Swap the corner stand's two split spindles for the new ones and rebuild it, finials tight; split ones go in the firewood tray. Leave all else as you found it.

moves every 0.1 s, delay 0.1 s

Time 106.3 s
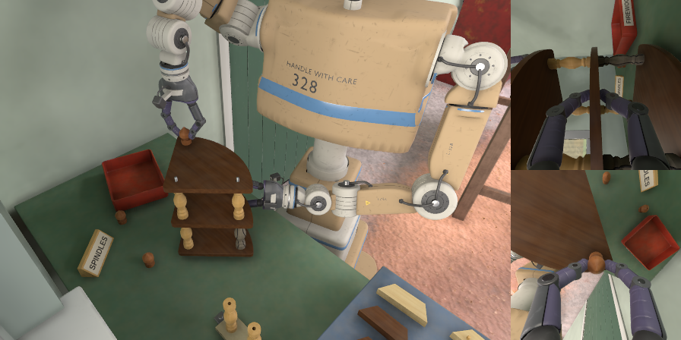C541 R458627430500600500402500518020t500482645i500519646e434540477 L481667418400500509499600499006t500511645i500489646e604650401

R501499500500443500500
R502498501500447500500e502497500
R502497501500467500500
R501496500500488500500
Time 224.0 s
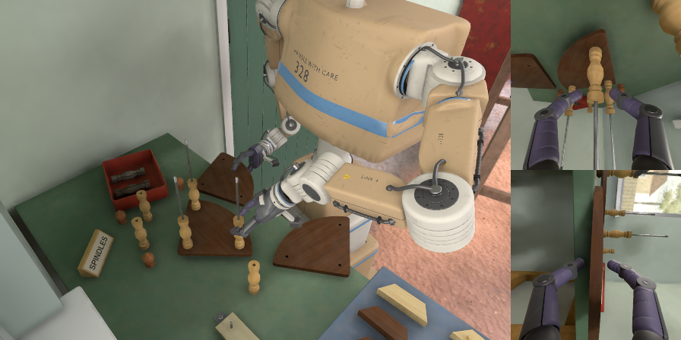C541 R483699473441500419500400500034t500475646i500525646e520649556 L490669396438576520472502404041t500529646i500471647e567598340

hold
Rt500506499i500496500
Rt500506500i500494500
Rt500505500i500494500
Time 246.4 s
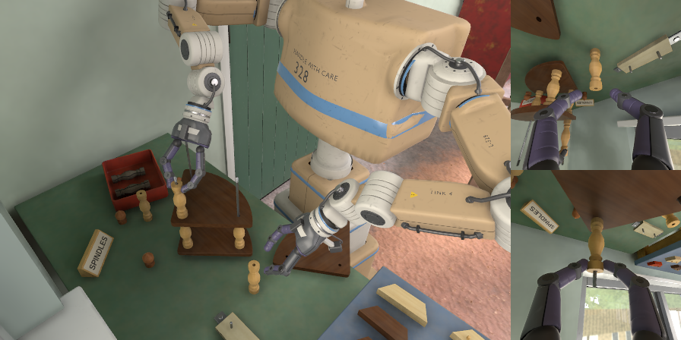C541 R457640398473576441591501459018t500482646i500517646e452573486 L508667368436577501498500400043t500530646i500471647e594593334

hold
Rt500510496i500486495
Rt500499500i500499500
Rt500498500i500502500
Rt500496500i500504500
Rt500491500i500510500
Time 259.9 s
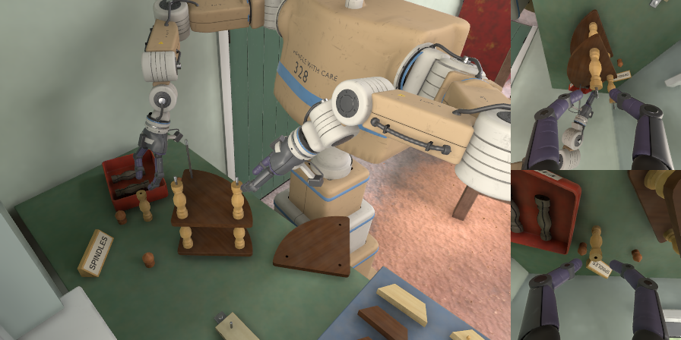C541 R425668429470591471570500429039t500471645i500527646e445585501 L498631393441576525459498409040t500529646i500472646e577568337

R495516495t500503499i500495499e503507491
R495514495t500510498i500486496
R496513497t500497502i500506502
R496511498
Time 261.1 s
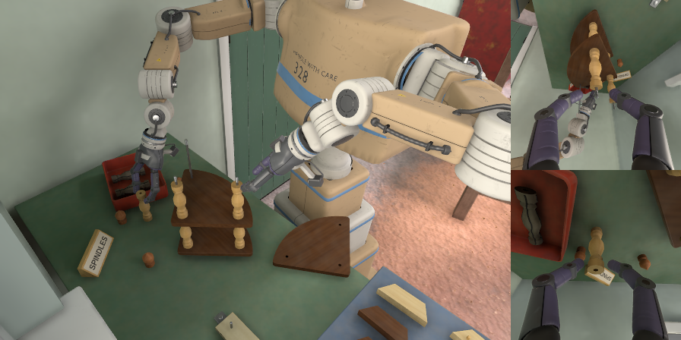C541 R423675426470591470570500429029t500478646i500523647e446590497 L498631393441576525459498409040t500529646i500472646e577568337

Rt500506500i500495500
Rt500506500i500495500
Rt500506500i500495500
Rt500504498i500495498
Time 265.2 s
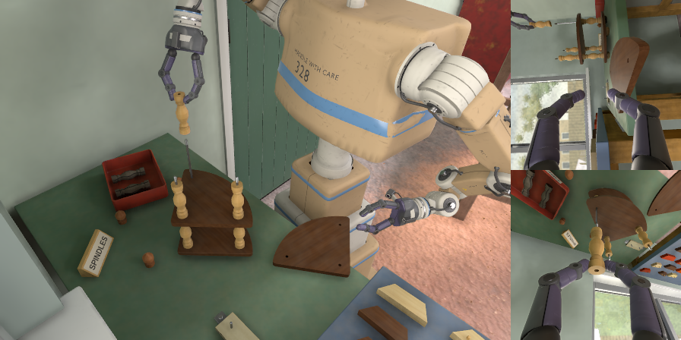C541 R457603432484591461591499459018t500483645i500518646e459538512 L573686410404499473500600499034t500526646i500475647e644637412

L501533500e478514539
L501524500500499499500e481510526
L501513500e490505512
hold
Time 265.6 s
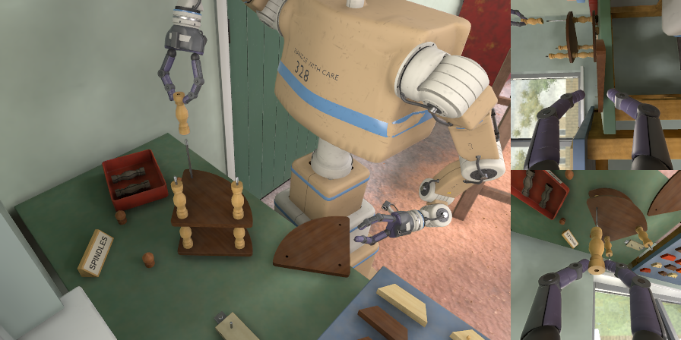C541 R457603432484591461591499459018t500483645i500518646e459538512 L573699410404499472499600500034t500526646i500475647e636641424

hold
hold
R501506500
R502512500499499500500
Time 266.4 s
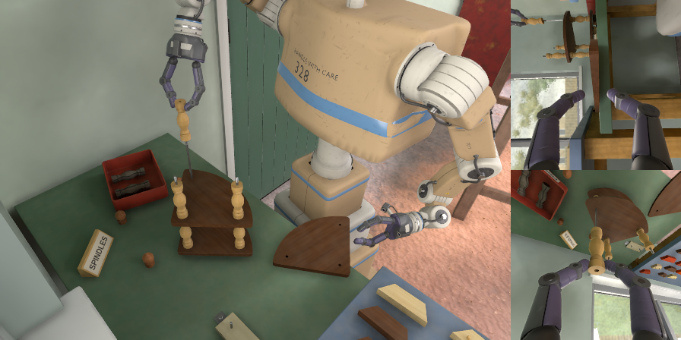C541 R457608431484590460592499460018t500483645i500518646e457541511 L573699410404500472500600500034t500526646i500475647e636641424

R501502501
hold
hold
R501510501
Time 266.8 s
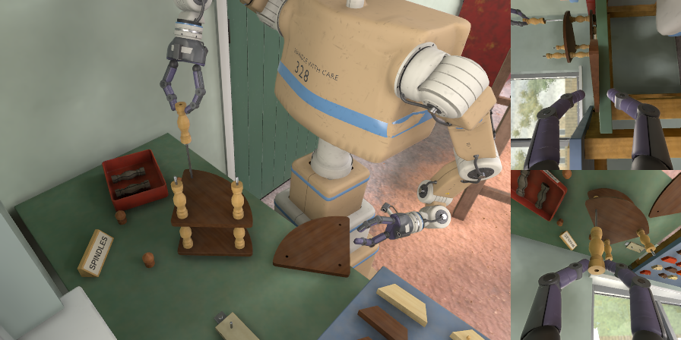C541 R457609431484590460592499460018t500483645i500518646e456542511 L573699410404500472500600500034t500526646i500475647e636641424

R501523501
R501531500
R501534500
R501535501e492516493
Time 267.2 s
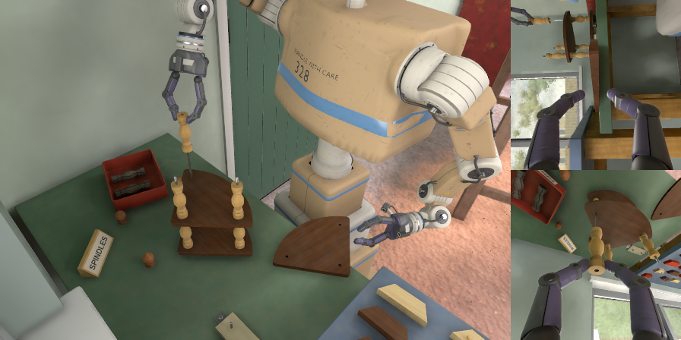C541 R457620431484590460592498460018t500483645i500518646e452548509 L573699410404500472500600500034t500526646i500475647e636641424

R501535501
R501532502
R501529502
R501520501
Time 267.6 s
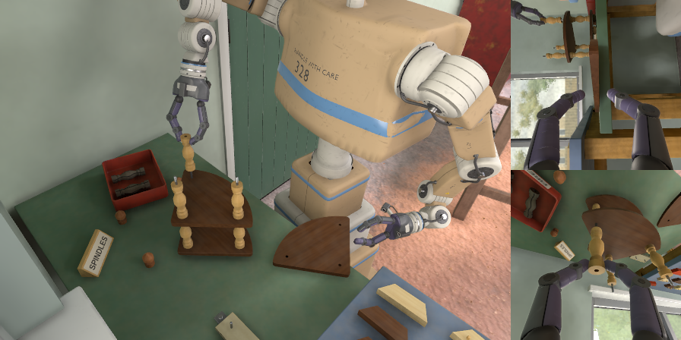C541 R457637431484590460592499460018t500483645i500518646e449556506 L573699410404500472500600500034t500526646i500475647e636641424

R501511501
R501505501
hold
hold
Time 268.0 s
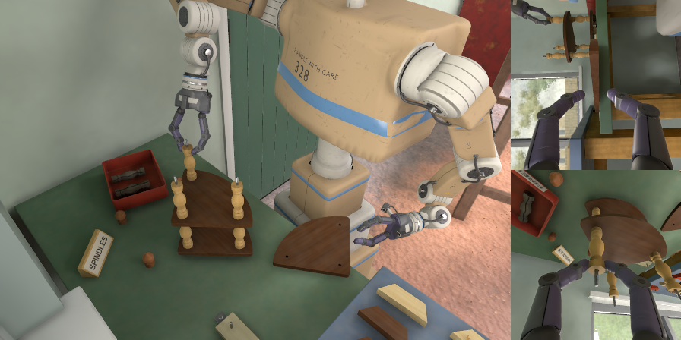C541 R457640431484590460592498460018t500483645i500518646e448558505 L573699410404500472500600500034t500526646i500475647e636641424

Rt500514495i500478491
Rt500505499i500492498
Rt500499500i500501500
Rt500497500i500503500
Rt500495500i500505500
Rt500490500i500509500
Rt500491500i500507500
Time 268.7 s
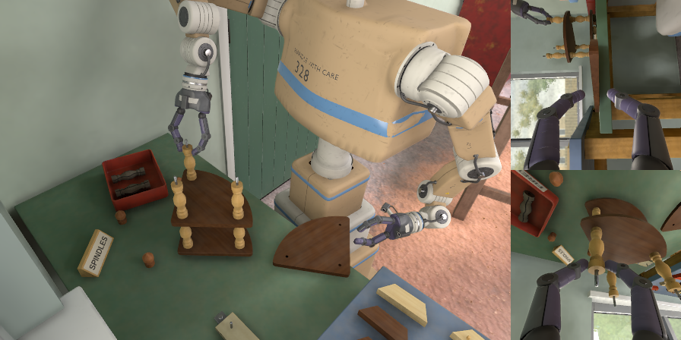C541 R457640431484590460592498460027t500479646i500522646e448558505 L573699410404500472500600500034t500526646i500475647e636641424

Rt500494500
Ri500501500
hold
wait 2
L489499497
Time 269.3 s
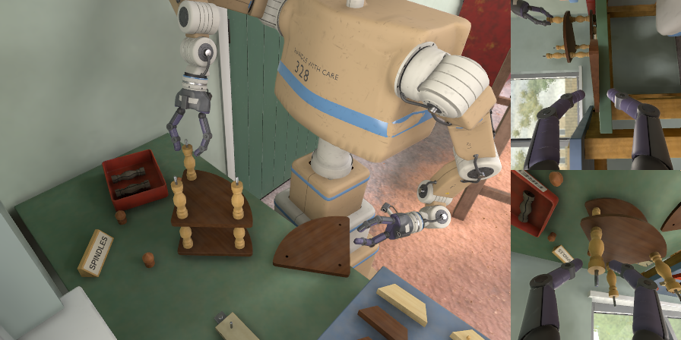C541 R457640431484590460592498460040t500471646i500528646e448558505 L573699410404500472500600500034t500526646i500475647e636641424

L478499493e503503482
L473499492
L473499493
L474499493
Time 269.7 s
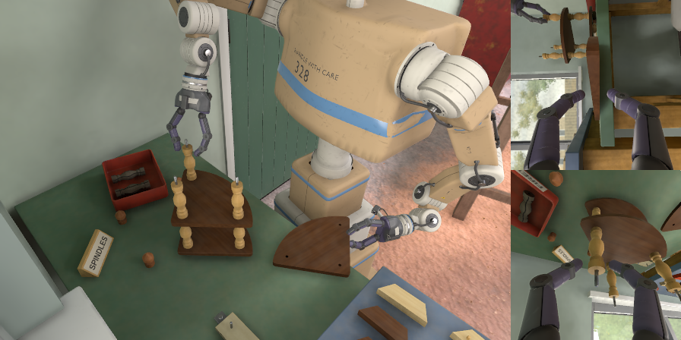C541 R457640431484590460592498460040t500471646i500528646e448558505 L561699406404500471500600500034t500526646i500475647e635643416

L478499494
L480499495
L483498496
L490499497
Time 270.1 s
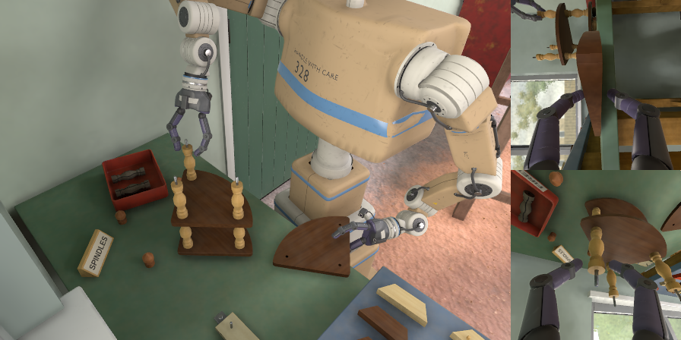C541 R457640431484590460592498460040t500471646i500528646e448558505 L553699404404500472500600500034t500526646i500475647e633645411

hold
hold
hold
Lt500495500i500505500
hold
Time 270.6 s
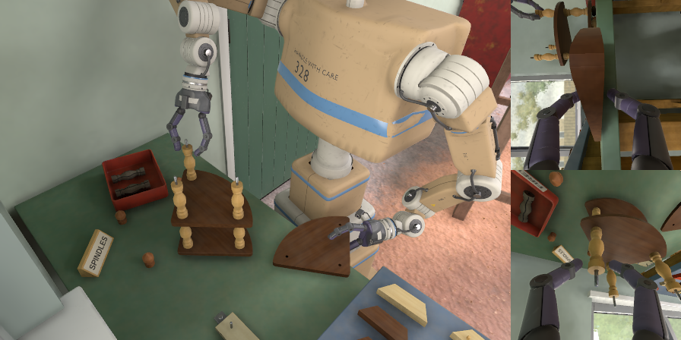C541 R457640431484590460592498460040t500471646i500528646e448558505 L552699404404500472500600500032t500525646i500476647e633645411

Lt500495500i500505500
Lt500495500i500505500
Lt500495500i500505500
Lt500495500i500505500
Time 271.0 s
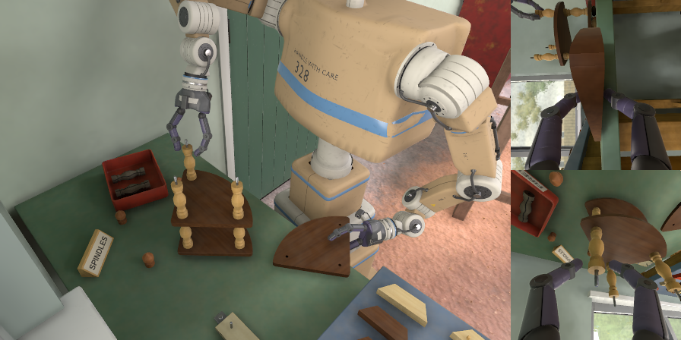C541 R457640431484590460592498460040t500471646i500528646e448558505 L552699404404500472500600500019t500518646i500482647e633645411

Lt500495500i500505500
Lt500495500i500505500
Lt500495500i500505500
Lt500499500i500503500
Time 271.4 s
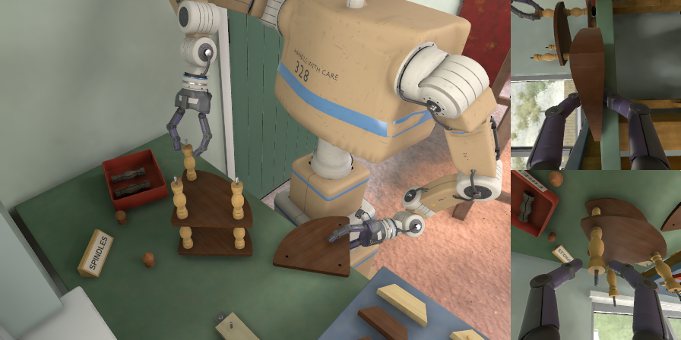C541 R457640431484590460592498460040t500471646i500528646e448558505 L552699404404500472500600500007t500512646i500488647e633645411

Lt500489495i500518492
Lt500477487i500534479
Lt500468479i500544466
Lt500470481i500543468
L500498501500499501500t500470481
L500496501499499503500
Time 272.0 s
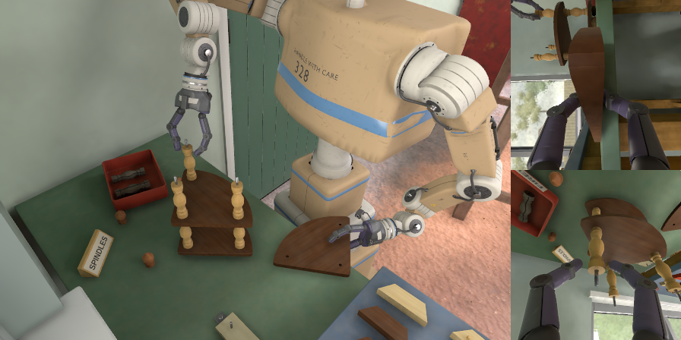C541 R457640431484590460592498460040t500471646i500528646e448558505 L552699404404499471499600500005t500511645i500489646e633646411

L500495500498500505500
L500494500498500506500
L501496501499500504500
L501497501
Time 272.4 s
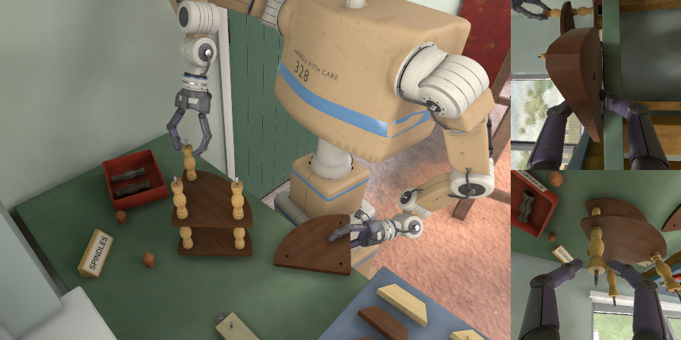C541 R457640431484590460592498460040t500471646i500528646e448558505 L552697404405493471493600498005t500510645i500489646e630647415

L501498500500500501500
hold
hold
R503488505 L500489501500500501500
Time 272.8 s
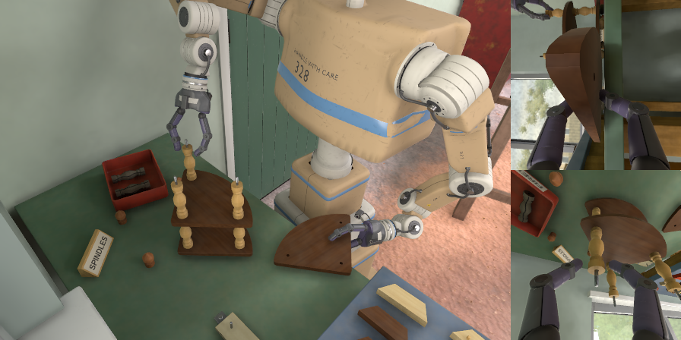C541 R457640431484590460592498460040t500471646i500528646e448558505 L552697404405492471492600498005t500510645i500489646e630647415

R505476510 L500480501500500502500
R508465514500499500500 L501474500
R510458516500498500500e511472520 L499469499500501501500
R513450517501496500500 L495465494500503501500
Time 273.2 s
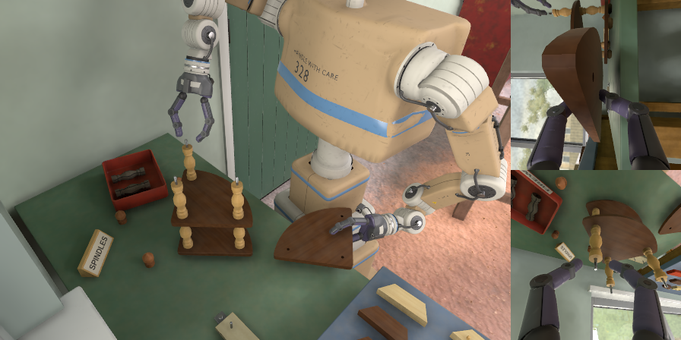C541 R460627437484590459592499461040t500471646i500528646e451549512 L552687403405491471491600499005t500510644i500489646e637643407

R516445517501494501500 L490463489499505501500t500471482i500544467
R516445516500493501500 L485460484499506501500
R514450515500493500500 L482458482500508502500
R512460512500495500500 L481455480500509502500
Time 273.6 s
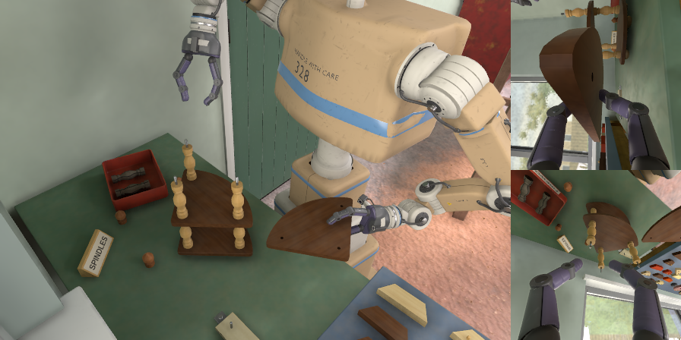C541 R466605443487590458595500470040t500471646i500528646e457539523 L546671397402491480491600499005t500510644i500489646e641636386

R508473508500497500500 L481455481500508502500e496477451
R504486504 L481456481500508502500
R502494503 L481455480500508502500
L481456481500508502500
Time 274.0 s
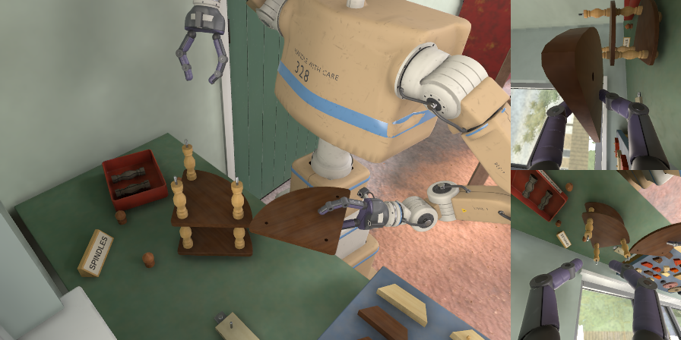C541 R468598445488590458596500472040t500471646i500528646e460536526 L537653389401490492490599501005t500510644i500489646e639625367

R501499502500499500500 L481455481499508501500
L481456481499508501500
L481456481500509501500
L479457483500510502500
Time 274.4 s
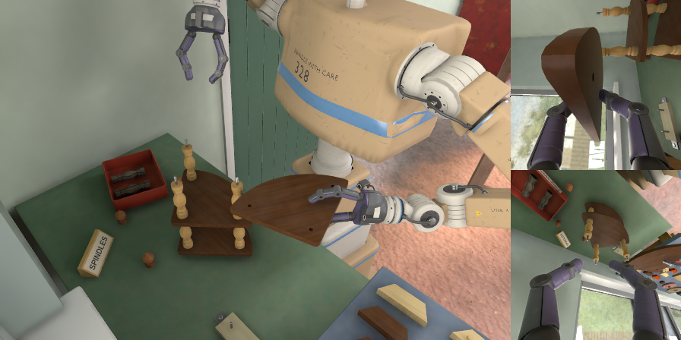C541 R468598445488590458596500473040t500471646i500528646e460536526 L529635380401490504490599501005t500510644i500489646e636609352

L476458485500511502500
L470461491500515501500
L465468498500519501500
L461479507500522501500
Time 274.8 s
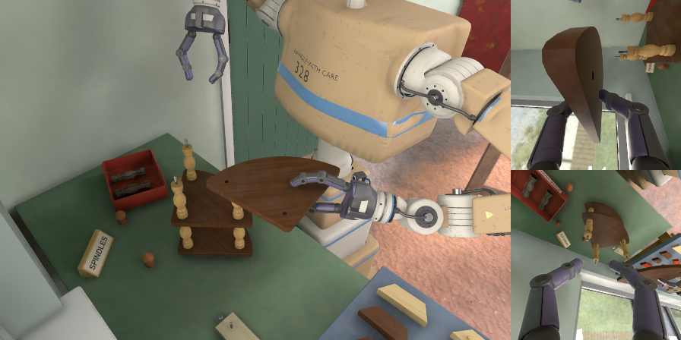C541 R468598445488590458596500473040t500471646i500528646e460536526 L514618377405488530489599504005t500510644i500489646e630599345

L457489515499524501500
L457499521499525500500
L458504525500526499500
L459507528500525499500
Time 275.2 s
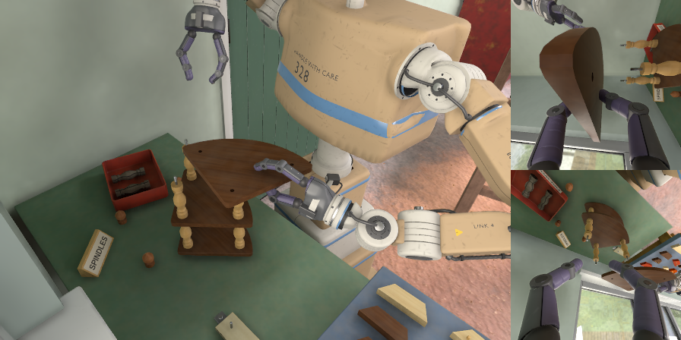C541 R468598445488590458596500473040t500471646i500528646e460536526 L498618384419488558491599507005t500510644i500489646e613616344

L458508531499526500500
L458508531499525499500
L461507530498524499500t500472483i500544466
L469507525498519499500
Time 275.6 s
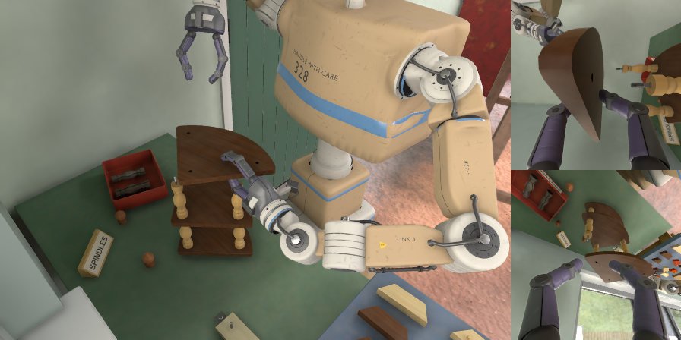C541 R468598445488590458596500473040t500471646i500528646e460536527 L481623397447489584495599509005t500510644i500489646e578620345

L479507517498512499500
R502498501 L489511509499506499500
L497513503500502500500
L501509501
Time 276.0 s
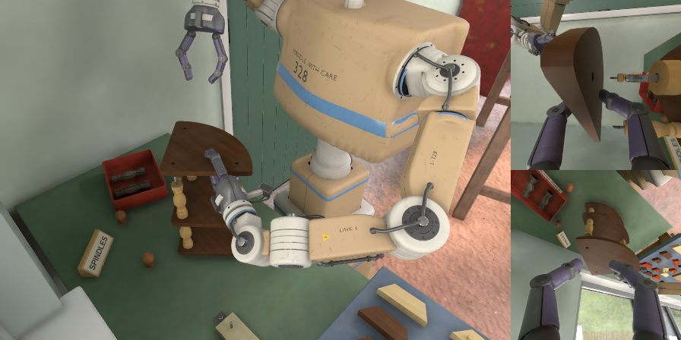C541 R468597445488590458596500473040t500471646i500528646e460536527 L475628402457490590497600509005t500510644i500489646e565617348

hold
hold
hold
L500501501501500500500
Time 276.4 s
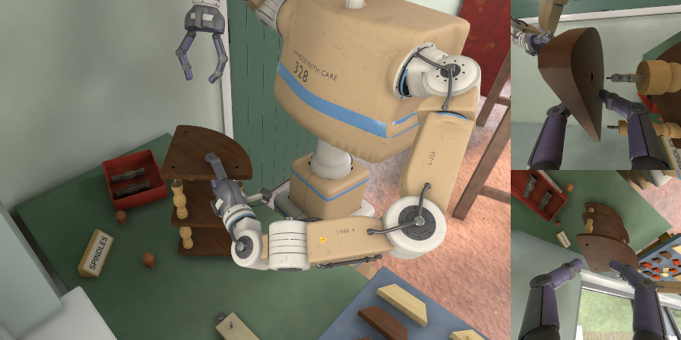C541 R468597445488590458596500473040t500471646i500528646e460536527 L475629402457491590497600509005t500510644i500489646e565617348

L500505501502500501500
L500506501502500501500
L500505501502500501500
L501504501
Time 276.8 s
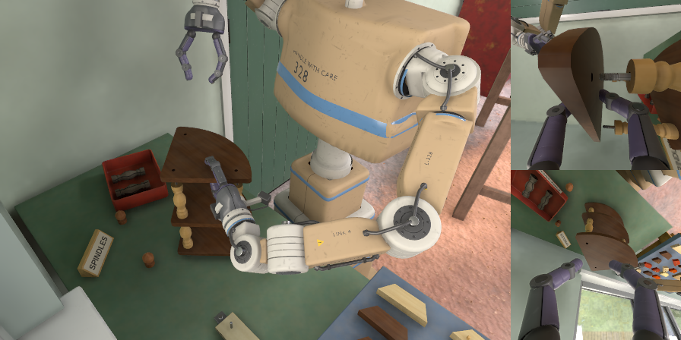C541 R468597445488590458596500473040t500471646i500528646e460536527 L475632402457488590496599512005t500510644i500489646e563618350

L501504501
L501504501
L501503501
L501501501
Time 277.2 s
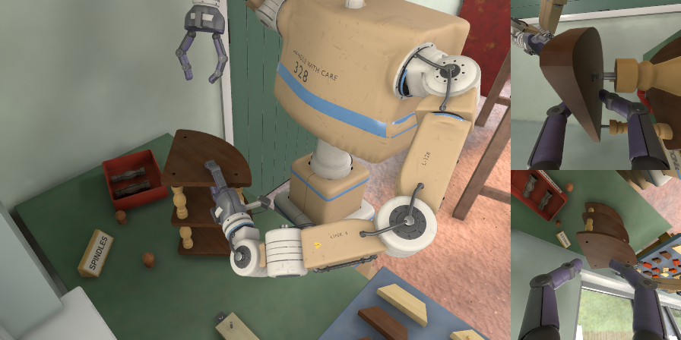C541 R468597445488590458596500473040t500471646i500528646e460536527 L475634402457487590495599512005t500510644i500489646e563619351

hold
hold
L501503501
L501507501
L501508501
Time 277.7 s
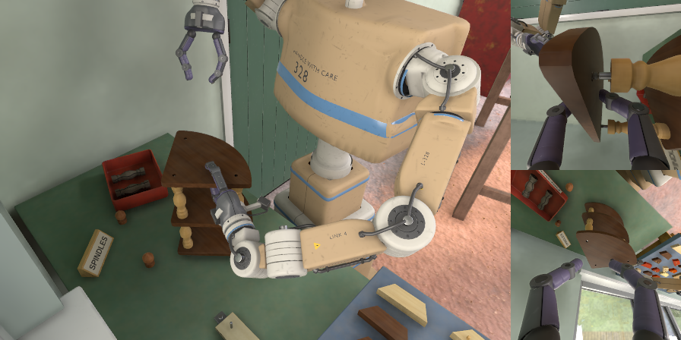C541 R468597445488590458596500473040t500471646i500528646e460536527 L475636402457487590495599512005t500510644i500489646e562619351

L501505501
L501502501
hold
Lt500472484i500545465
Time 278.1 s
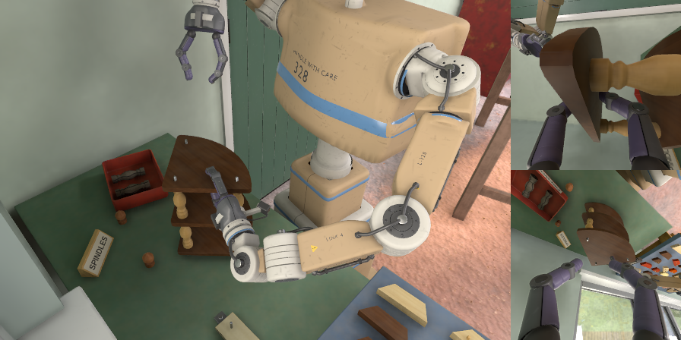C541 R468597445488590458596500473040t500471646i500528646e460536527 L475638402457487590495599512005t500510644i500489646e561620352

hold
Lt500479489i500537476
Lt500492497i500514494
Lt500501500i500499500
Lt500503500i500497500
L501499502t500505500i500496500
Lt500514500i500488499
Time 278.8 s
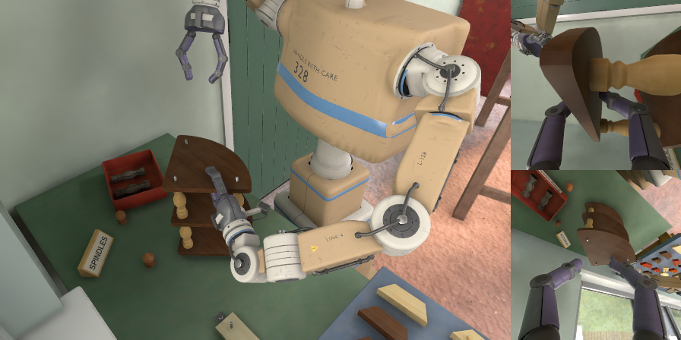C541 R468597445488590458596500473040t500471646i500528646e460536527 L475638402457487590495599512012t500513645i500485647e561620352

Lt500513501i500487499
Lt500509501i500491500
Li500497500
hold
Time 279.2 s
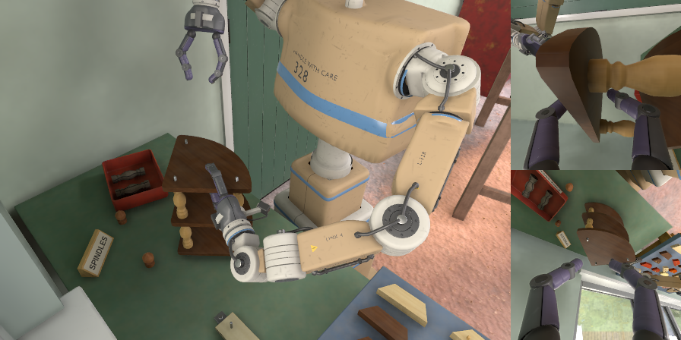C541 R468597445488590458596500473040t500471646i500528646e460536527 L475638402457487590495599512035t500526646i500474646e561620352

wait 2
L507498489498500499500
L513497477496500498500
L518497467494500498500
L520497463493500498500
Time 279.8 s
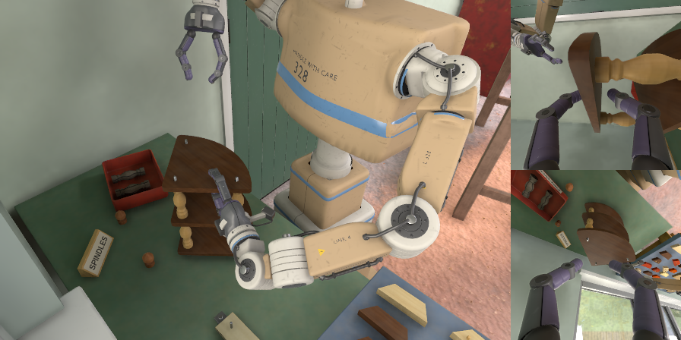C541 R468597445488590458596500473040t500471646i500528646e460536527 L479638393457493590497600507035t500526646i500474646e565616347

L517497468494500498500
L512497477496500498500
L507498489498500499500
L503498497
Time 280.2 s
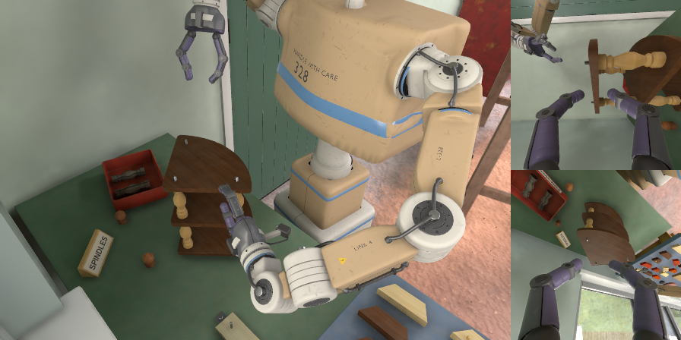C541 R468597445488590458596500473040t500471646i500528646e460536527 L484638382456500590500600500035t500526646i500474646e568610343

hold
hold
L501498501
hold
L501498502
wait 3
B500500505
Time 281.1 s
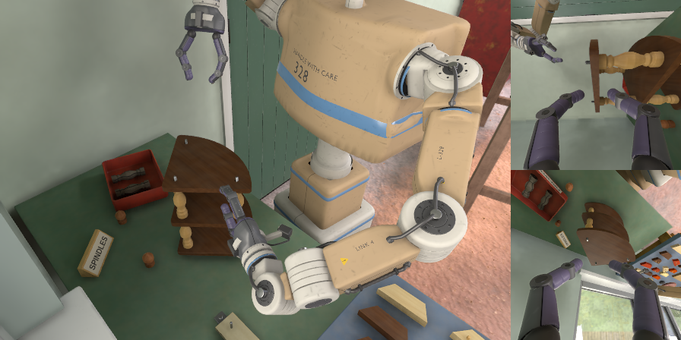C541 R468597445488590458596500473040t500471646i500528646e460536527 L484637382456500590500600500035t500526646i500474646e569610343

B498500518
B497499536
B496499550
B495499559
